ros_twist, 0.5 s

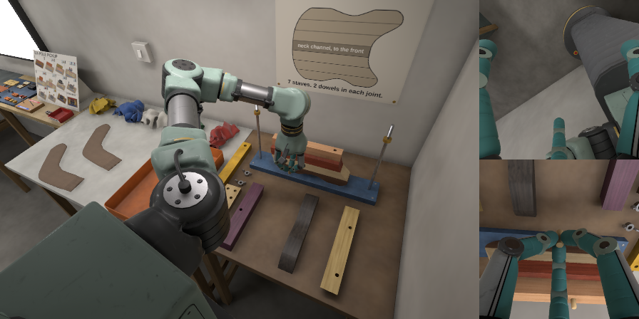R 108 -627 161, 0 1 -100, 96 -28 0, 4, tips 0 -10 146, 9 5 146, -9 5 146. L 340 176 532, 0 0 -100, 0 -100 0, 142, tips 0 82 147, 71 -41 147, -71 -41 147. Base. Camera -165 -105 787, 49 -52 -70, -80 -59 -11

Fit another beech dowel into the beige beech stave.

right_twist: {linear: {x: -0.104, y: -0.183, z: 0.065}, angular: {x: -0.01, y: 0.00, z: 0.23}}
right_gripper: {position: 0.000}
right_thumb: {thumb_x: 0.000, thumb_y: 0.000, thumb_z: 0.000}
right_index: {index_x: 0.000, index_y: 0.000, index_z: 0.000}
right_middle: {middle_x: 0.000, middle_y: 0.000, middle_z: 0.000}
left_twist: {linear: {x: 0.000, y: -0.001, z: 0.000}, angular: {x: 0.00, y: 0.00, z: 0.00}}
left_gripper: {position: 0.142}
left_thumb: {thumb_x: 0.000, thumb_y: 0.000, thumb_z: 0.000}
left_index: {index_x: 0.000, index_y: 0.000, index_z: 0.000}
left_middle: {middle_x: 0.000, middle_y: 0.000, middle_z: 0.000}
cmd_vel: {linear: {x: 0.000, y: 0.000}, angular: {z: 0.000}}
